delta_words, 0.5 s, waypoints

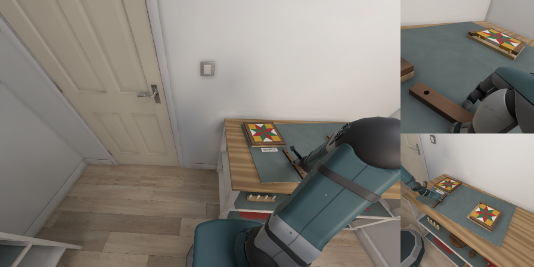R 537 653 420, -11 90 42, 97 0 24, 13, tips 15 28 124, 16 69 125, 6 44 69. Base. Camera 680, 0 71 71, 100 0 0

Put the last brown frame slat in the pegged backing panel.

R up 7 tipaway 0 open 9t500493500i500503500m500500504 B500500499
